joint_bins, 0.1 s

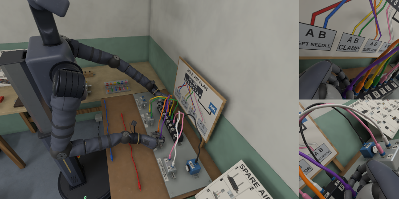R joints -24 6 4 106 -72 -21 159, 466 -330 80, 93 23 -30, 25 -97 6, 0, tips 19 36 105, 19 56 108, 7 45 63, -10 43 56, -22 42 51. L joints 65 -1 -118 32 25 33 127, 613 -142 89, -31 -81 -50, -92 39 -5, 0, tips 19 -36 105, 19 -56 108, 7 -45 62, -10 -43 56, -22 -42 51. Torso joints 787. Base. Camera 97 -815 843, 38 68 -63, 89 -46 4

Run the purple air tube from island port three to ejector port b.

127 129 127 130 132 127 125 1 127 123 130 127 134 130 128 128 128 128 128 128 128 128 128 130 130 129 133 128 125 127 0 128 133 130 127 122 130 128 128 128 128 128 128 128 128 128 128 128 128 128
